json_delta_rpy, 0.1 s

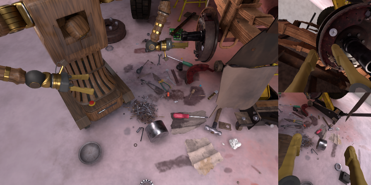R 394 -87 587, 27 84 -47, 96 -22 17, 100. L 381 554 496, 55 84 -5, -56 33 -76, 34. Camera 948 -193 1190, -50 35 -80, 58 81 -1

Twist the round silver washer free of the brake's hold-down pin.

{"left": {"position": {"x": 0.1, "y": 1.0, "z": -1.2}, "rotation": {"roll": 0.7, "pitch": 0.4, "yaw": 0.0}}}
